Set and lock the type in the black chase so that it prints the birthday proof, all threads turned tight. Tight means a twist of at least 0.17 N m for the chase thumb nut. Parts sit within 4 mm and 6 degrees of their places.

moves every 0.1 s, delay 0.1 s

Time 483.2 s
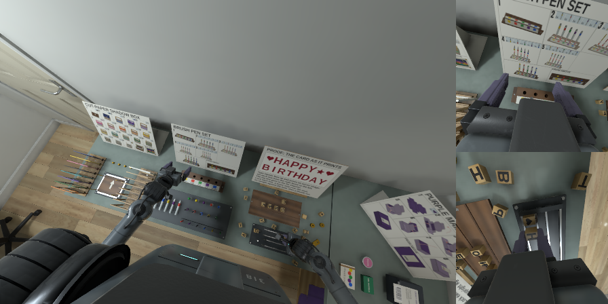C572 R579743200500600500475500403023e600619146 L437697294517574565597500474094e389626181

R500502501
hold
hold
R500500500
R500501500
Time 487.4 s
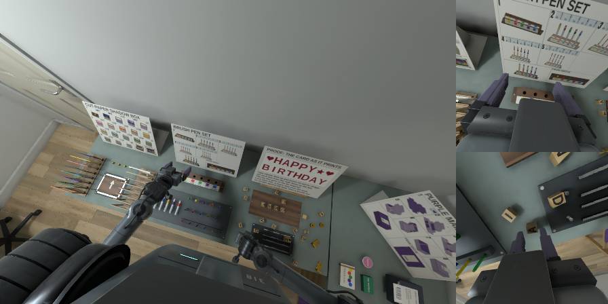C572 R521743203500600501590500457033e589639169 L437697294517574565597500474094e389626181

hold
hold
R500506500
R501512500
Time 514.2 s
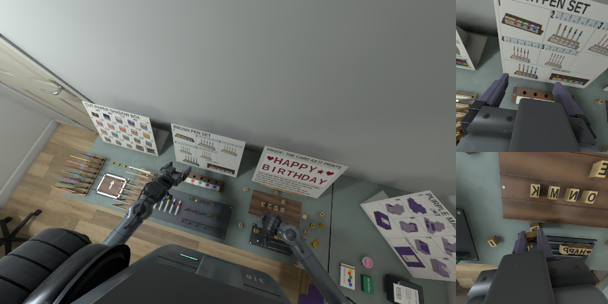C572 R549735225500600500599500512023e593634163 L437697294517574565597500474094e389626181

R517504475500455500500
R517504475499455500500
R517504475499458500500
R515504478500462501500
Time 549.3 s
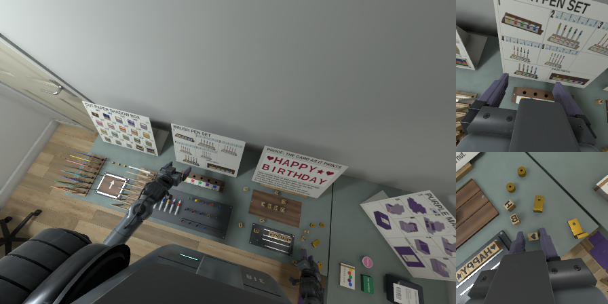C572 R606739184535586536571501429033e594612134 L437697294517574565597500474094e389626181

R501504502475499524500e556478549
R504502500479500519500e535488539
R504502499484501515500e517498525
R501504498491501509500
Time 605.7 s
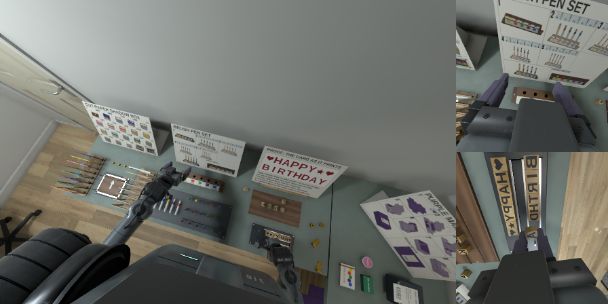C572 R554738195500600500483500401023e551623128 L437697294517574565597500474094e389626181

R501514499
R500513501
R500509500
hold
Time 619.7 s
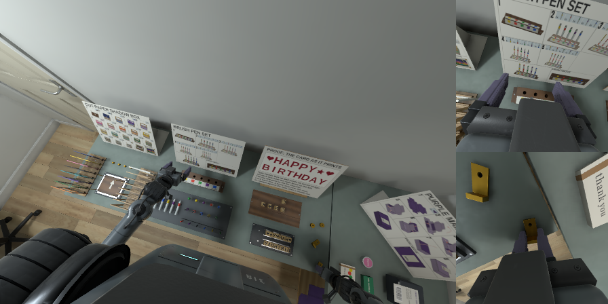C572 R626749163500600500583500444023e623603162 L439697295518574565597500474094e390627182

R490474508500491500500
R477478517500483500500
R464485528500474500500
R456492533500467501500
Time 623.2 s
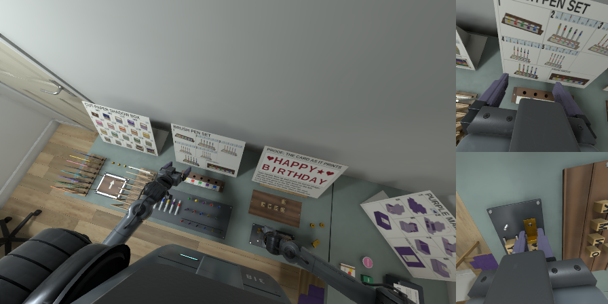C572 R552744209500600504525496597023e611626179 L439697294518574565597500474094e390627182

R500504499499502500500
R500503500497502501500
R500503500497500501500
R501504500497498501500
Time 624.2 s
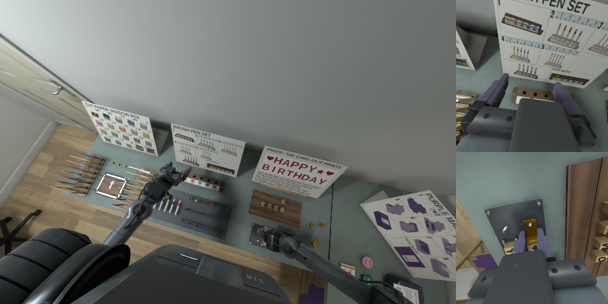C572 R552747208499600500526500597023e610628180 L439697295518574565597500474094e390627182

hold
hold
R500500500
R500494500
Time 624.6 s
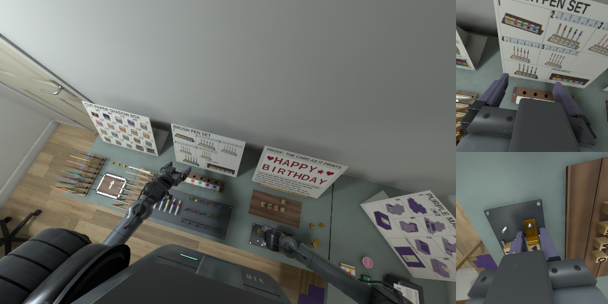C572 R552747209499600500526500597033e610628180 L439697295518574565597500474094e390627182

R500483500
R507480501
R521487502500499500500
R536493504500498500500
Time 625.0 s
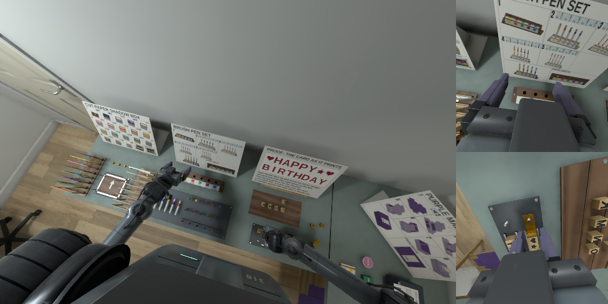C572 R553741209499600500526500597033e613625179 L439697295518574565596500474094e390627182

R548494506500497500500
R556494507500497500500
R558496506500497500500
R557498506500497499500
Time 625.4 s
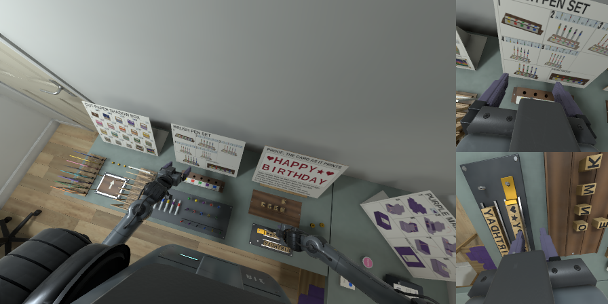C572 R576738212499600500521500598033e621615178 L439697295518574565596500474094e390627182

R557499507500497499500
R557501508500497500500
R557503506500497500500e508486506
R556504506500497500500
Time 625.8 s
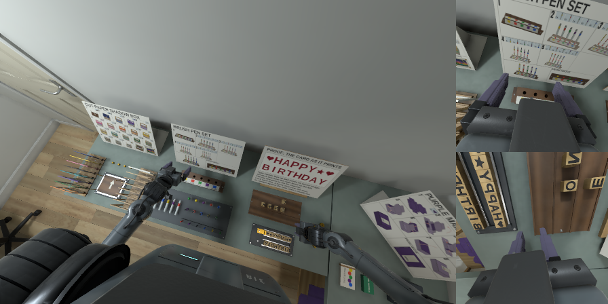C572 R601738214500600500517500599033e626606179 L439697295518574565596500474094e390627182

R552505506500497500500
R543505505
R531503504500499500500
R519504502500499499500
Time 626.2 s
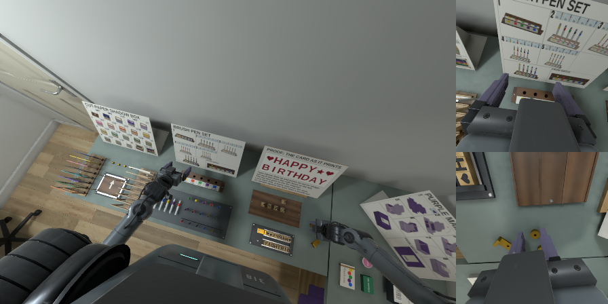C572 R620740217499600500513500599033e626604181 L437697294517574565597500474094e389626181

R508506500500499499500
R501507500
R499507500
hold
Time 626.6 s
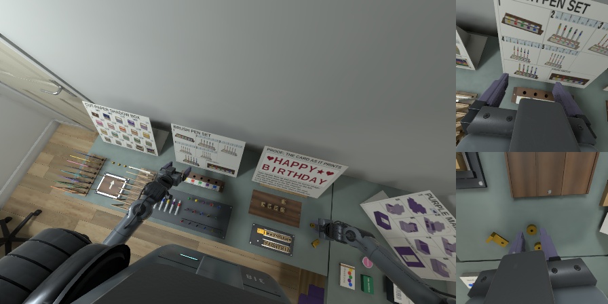C572 R624743217500600500512500599033e625606182 L437697294517574565597500474094e389626181

R500502499
hold
hold
hold
R501503500500495500500
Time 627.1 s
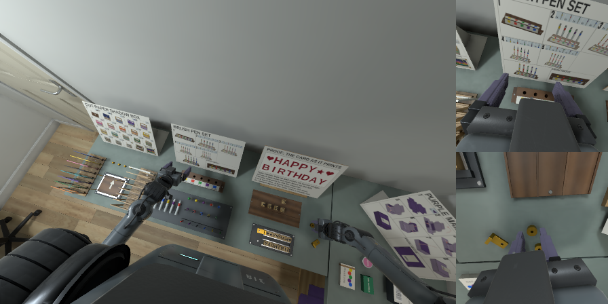C572 R624744217500600500512500599033e625607183 L437697294517574565597500474094e389626181

R502507499500490500500
R501511500500492500500
R500514500
R500513500
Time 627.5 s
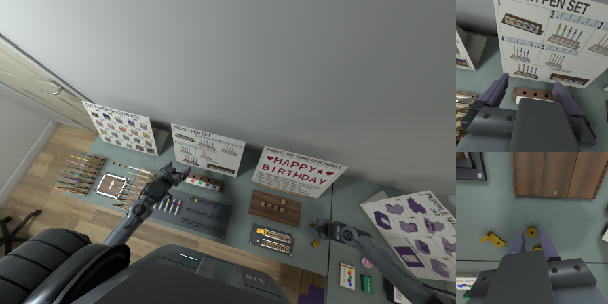C572 R624746217500600500503500600033e624609184 L437697294517574565597500474094e389626181

R500509500500500500482
R500504500
R500501500
hold
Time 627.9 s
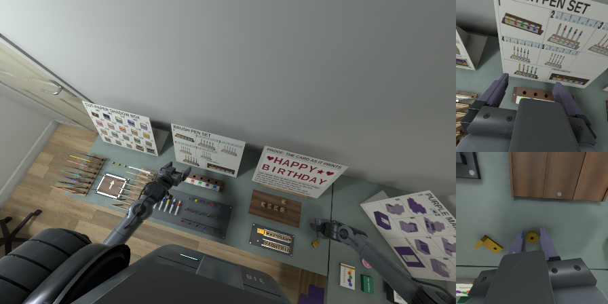C572 R624751217500600500502500600033e622612185 L437697294517574565597500474094e389626181

hold
hold
hold
hold
hold
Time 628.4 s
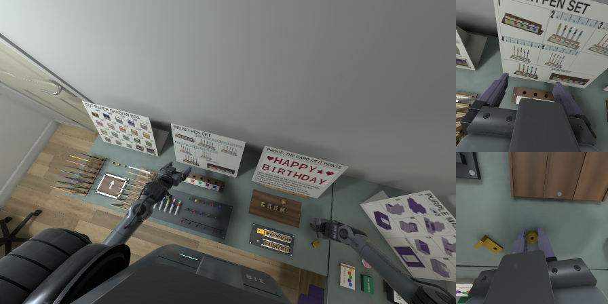C572 R624751217500600500502500600024e622612185 L437697294517574565597500474094e389626181

hold
R500498500
R500487500
R499477500500498500500
R489474499500488500500
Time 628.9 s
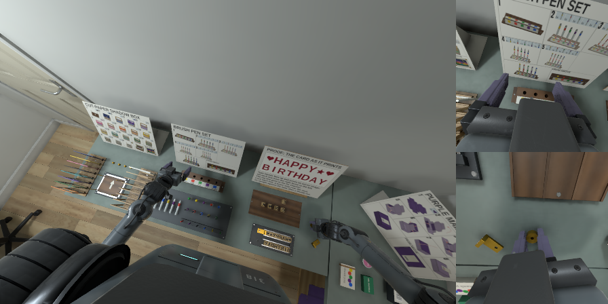C572 R624748217500600500502500600024e623610184 L437697294517574565597500474094e389626181

R474478498500476500500
R459486496499463500500
R451492496499453500500
R447495497500449501500
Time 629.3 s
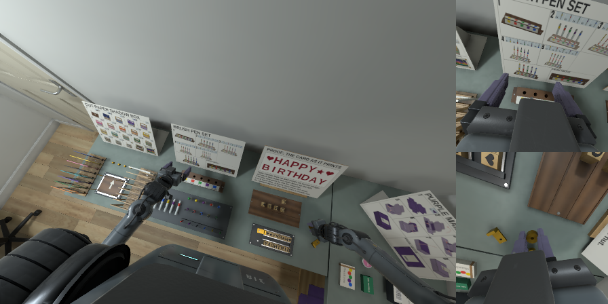C572 R614739216501600500467500594024e627603182 L437697294517574565597500474094e389626181

R447496496500449501500
R447498495500449500500
R447499496500449500500
R446501496500448500500e492517516
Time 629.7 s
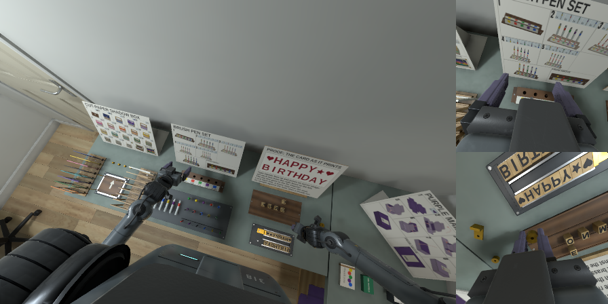C572 R590737214500600500410500544024e626606184 L437697294517574565597500474094e389626181

R447502496500448500500
R448503496500449500500
R447504495499449501500
R450505496499452500500
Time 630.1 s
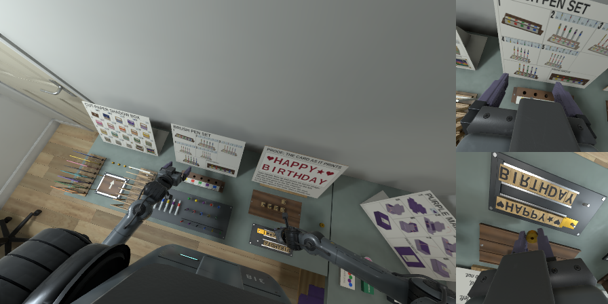C572 R569738212500600501406500467024e623614191 L439697295517574565597500474094e390627182

R456505497500457500500
R466503497500466500500
R476502498500476500500
R488506499500488500500
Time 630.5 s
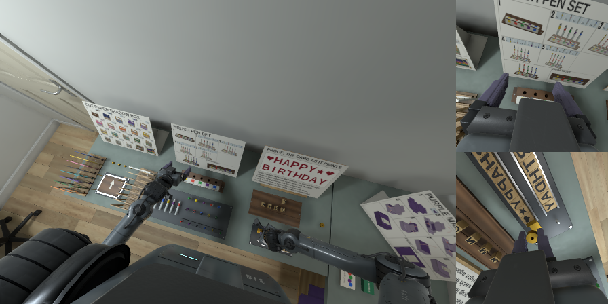C572 R550740211500600500445500417024e615624201 L439697295517574565597500474094e391627182

R496511499500496500500
R500508499
hold
hold
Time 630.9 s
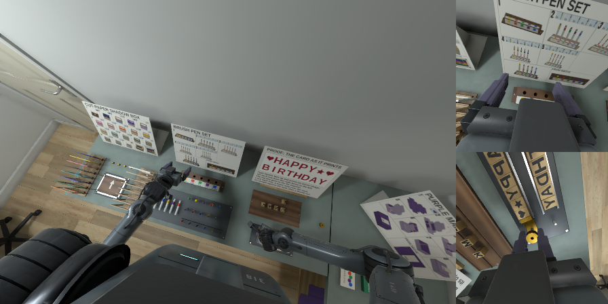C572 R546743210500600500455500411024e611626204 L439697295517574565597500474094e390627182

hold
R500502500
R501504500
R501506499
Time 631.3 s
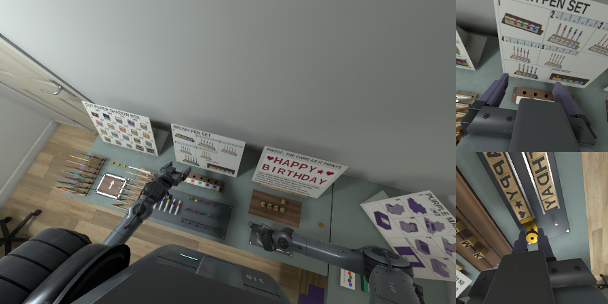C572 R547744210500600500455500411024e611626204 L439697295518574565597500474094e390627182

R500507499
R499507500
R500505500
hold
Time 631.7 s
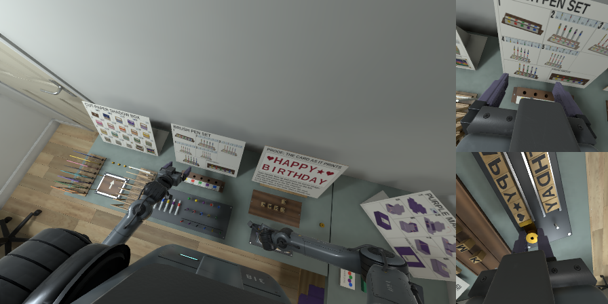C572 R547746210500600500455500411024e610628204 L439697295518574565597500474094e390627182

R500502501
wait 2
R500502500500518500500
R500502500500538500500
R500502500500550500500
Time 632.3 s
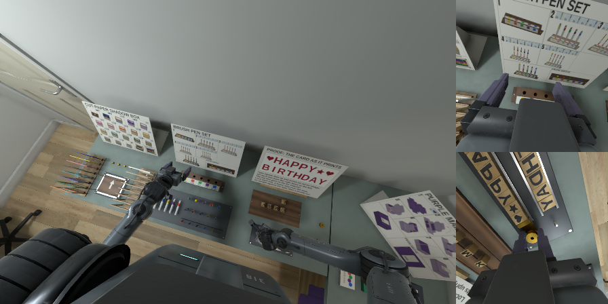C572 R547747210500600500439500421024e610628203 L439697295518574565597500474094e390627182

R500502500500556500500
R500502500500559500500
R500502500501559500500
R500502500501560500500
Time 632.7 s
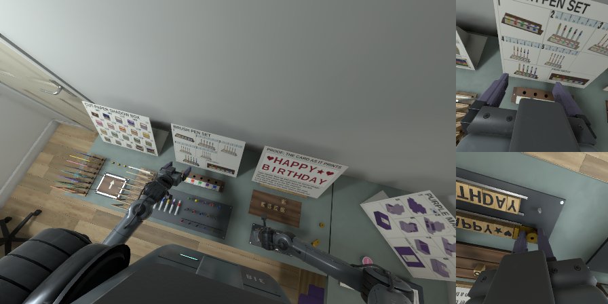C572 R547747210500600500400500493024e609630190 L439697295518574565596500474094e390627182

R500502500500560500500
R500502500500559500500
R500502500500559500500
R500502500500559500500
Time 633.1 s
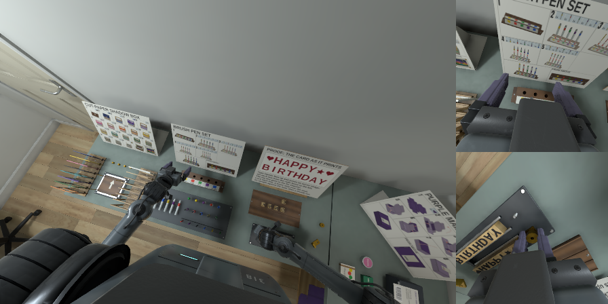C572 R547747210500600500432500574024e605631178 L439697295518574565596500474094e390627182

R500502500500559500500
R500502500500559500500
R500502500500560500500
R500502500500560500500
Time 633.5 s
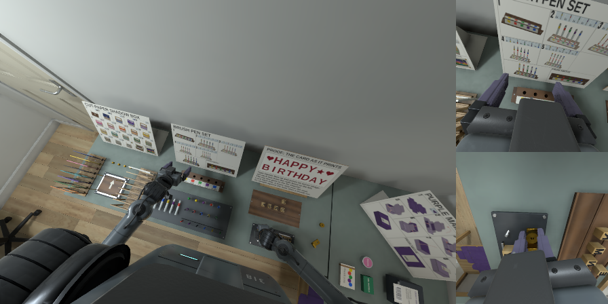C572 R547747210500600500515500599024e598633165 L439697295518574565597500474094e390627182

R499502500500559500500e465503468
R499502499500559500500
R499502499500560500500
R499502499500559500500
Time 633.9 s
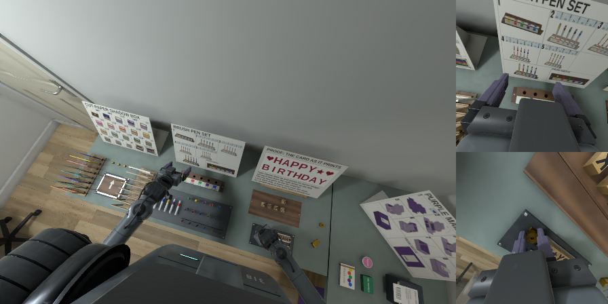C572 R545747210500600500580500560024e582634151 L437697294517574565597500474094e389626181

R499502499500559500500
R499502499500559500500
R499502499500560500500
R499502499500560500500
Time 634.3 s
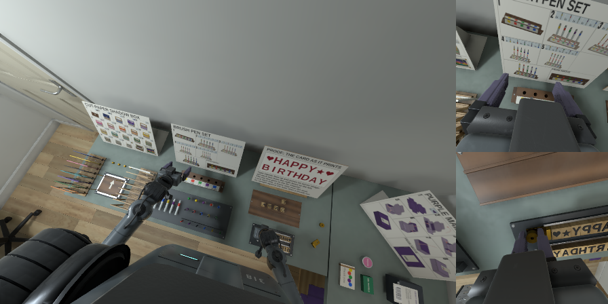C572 R545747210500600500593500464024e561634141 L437697294517574565597500474094e389626181

R499502499500559500500
R499502499500559500500
R499502499500559500500e446497514
R499502498500559500500e466498511
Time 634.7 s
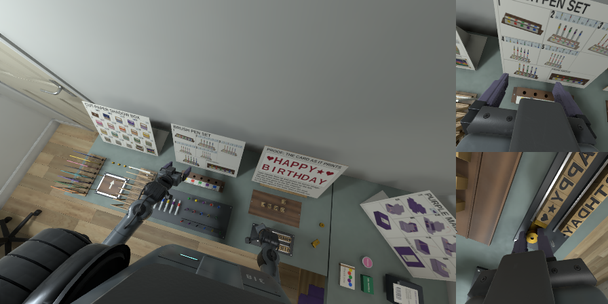C572 R545747210500600501530500405024e535633141 L437697294517574565597500474094e389626181

R499502498500559500500e484499506
R499502498500559500500e494500503
R499502498500559500500e500500501
R499502498500554500500e501500500
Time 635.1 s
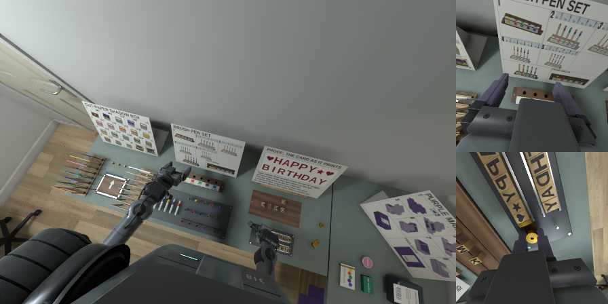C572 R545747210500600500444501417024e525632144 L437696294517574565597500474094e389626181

R499502498500544500510e501501500
R499502498500526500504e500501500
R499501498500506500500
R499495498500484500500
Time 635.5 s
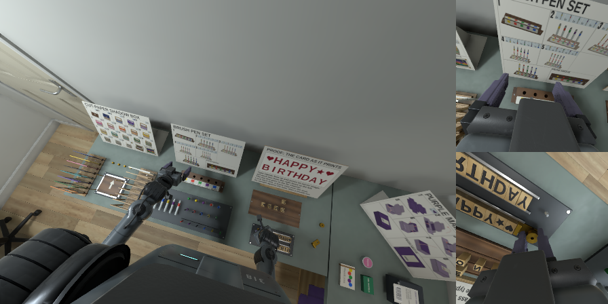C572 R547747210500600500410501456024e527632145 L439697295518574565597500474094e390627182

R501488500500466500500e535499484
R501491501500454500500e550501485
R500497501500447501505e556502491
R500500500500444501500
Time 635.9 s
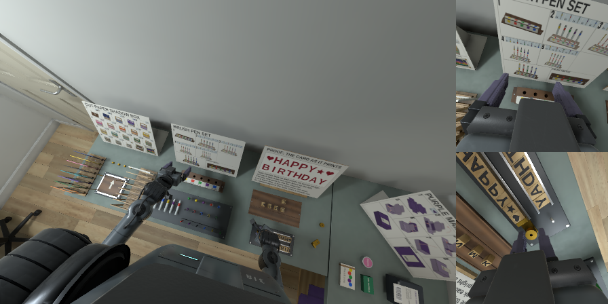C572 R546744210500600500447501415028e541632139 L439697294518574565597500474094e390627182

R501500500500444500500
R500500500500445500500
R500500501499445501500e553501515
R500500501499444501500
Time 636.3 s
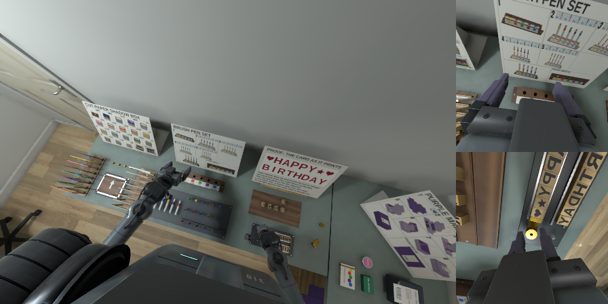C572 R544743209500600501530500405033e563633140 L437697294517574565597500474094e389626181

R501500501500445500500
R500500500500445501500
R500500500500445501500
R500500501500445500500
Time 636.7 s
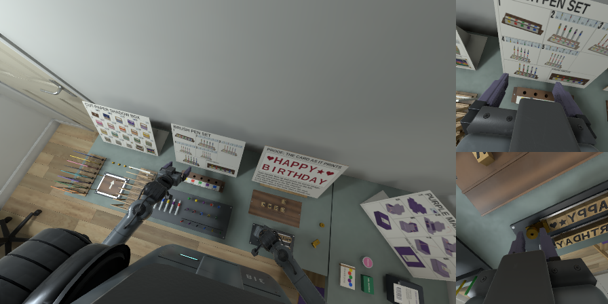C572 R545743209500600500587500451033e584632150 L437696294517574565597500474094e389626181

R500500501500445500500
R500500500499445500500
R500500500499445500500e523497532
R499501500499444501500
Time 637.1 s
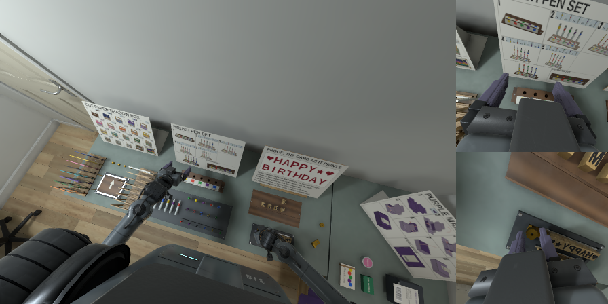C572 R545743209501600500590499543033e597631162 L437696294517574565597500474094e389626181

R500500501500444501500
R500500500500445500500
R500500500500445500500
R500500500499445500500
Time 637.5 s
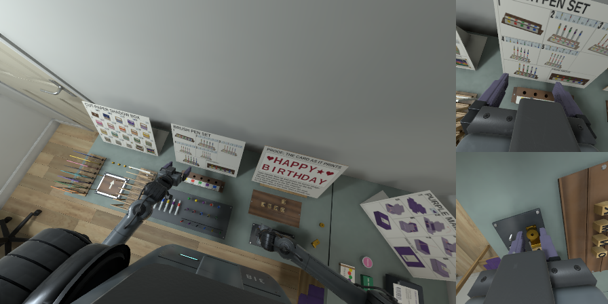C572 R545744209500600500526500596033e604630176 L437697294517574565597500474094e389626181

R500500501499445500500
R499500501500444500500
R499500500500444500500
R499500500500445500500
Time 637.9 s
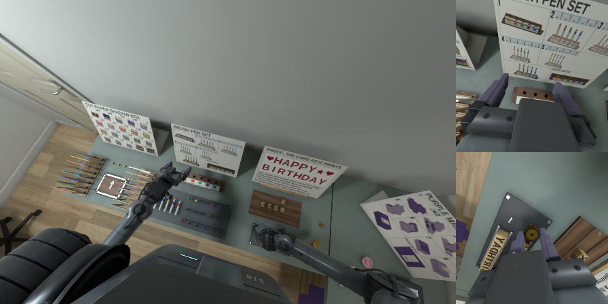C572 R545744209500600500444500583033e608629187 L437697294517574565597500474094e389626181

R500500501500445500500
R500500500499445500500e502495532
R500500500499444500500
R500500501500444500500
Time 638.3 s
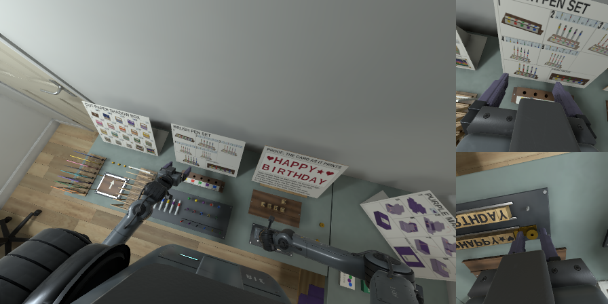C572 R545744209500600500401500513033e609627200 L437697294517574565597500474094e389626181

R500500500500445500500
R499500500499445500500
R500500500499445500500e495497521
R501504500500450500500e497500507
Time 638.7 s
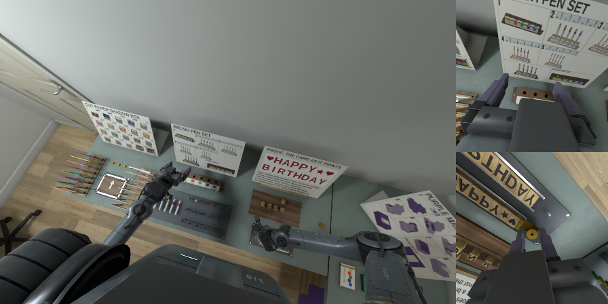C572 R545744210500600500425500433033e607625214 L437697294517574565597500474094e389626181

R500508498500459500500e496504500
R499508500500476500500e496504498
R499506501500492500482
R500503500
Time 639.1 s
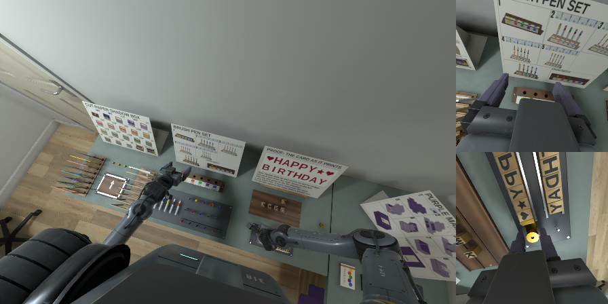C572 R545746209500600500466500406033e606626216 L437697294517574565597500474094e389626181

hold
hold
hold
hold
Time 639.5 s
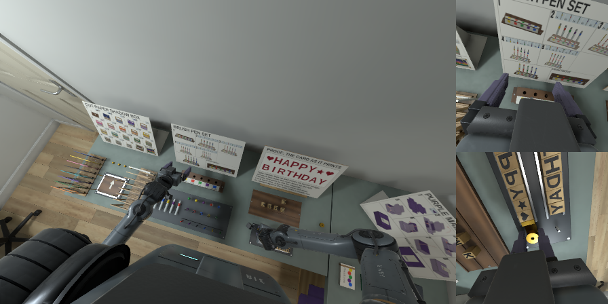C572 R545747209500600500467500406024e605626216 L437697294517574565597500474094e389626181

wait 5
R501500501
hold
hold
R501500501500518500500
R501500501500537500500
